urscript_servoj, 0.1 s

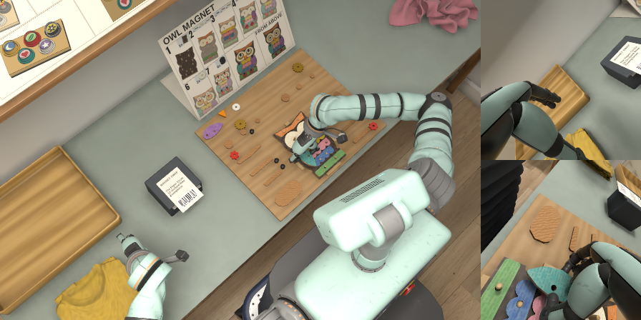R joints 33 64 -37 121 106 -85 4, 357 -208 32, -20 -16 -97, 26 94 -21, 19, tips 14 16 91, 14 60 92, 6 37 56. L joints 1 99 18 135 98 -79 75, 401 334 230, -1 0 -100, -100 0 1, 81, tips 13 10 103, 18 -89 104, 3 -90 105. Torso joints 231. Base. Camera 76 344 1431, 27 -27 -93, -67 -74 2
servoj([0.5684, 1.1131, -0.6446, 2.1106, 1.8421, -1.4844, 0.0756]) # right
rq_move(193) # right
set_thumb([0.014, 0.016, 0.091]) # right
set_index([0.014, 0.060, 0.092]) # right
set_middle([0.006, 0.037, 0.056]) # right
servoj([0.0174, 1.7219, 0.3103, 2.3511, 1.7076, -1.3865, 1.3133]) # left
rq_move(0) # left
set_thumb([0.013, 0.010, 0.103]) # left
set_index([0.018, -0.089, 0.104]) # left
set_middle([0.003, -0.090, 0.105]) # left
set_torso([0.231])
set_base([0.000, 0.000, 0.0000])

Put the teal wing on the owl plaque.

servoj([0.5619, 1.1047, -0.6488, 2.1041, 1.8278, -1.4792, 0.0686]) # right
rq_move(205) # right
set_thumb([0.013, 0.018, 0.090]) # right
set_index([0.014, 0.056, 0.091]) # right
set_middle([0.006, 0.038, 0.056]) # right
servoj([0.0187, 1.7234, 0.3076, 2.3501, 1.7071, -1.3844, 1.3126]) # left
set_base([0.000, 0.000, -0.0002])
